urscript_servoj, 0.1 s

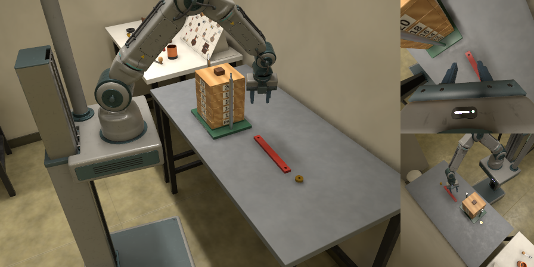R joints 14 37 15 104 11 35 99, 590 38 209, 9 26 -96, 94 -33 0, 48. Torso joints 595. Base. Camera 57 -1076 950, 20 78 -59, 96 -28 -5
servoj([0.2394, 0.6514, 0.2635, 1.8113, 0.1914, 0.6171, 1.7225])
rq_move(145)
set_torso([0.595])
set_base([0.000, 0.000, 0.0000])

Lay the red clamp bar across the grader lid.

servoj([0.2184, 0.7370, 0.2181, 1.7435, 0.0589, 0.6500, 1.6663])
set_torso([0.596])
set_base([0.000, 0.000, -0.0002])
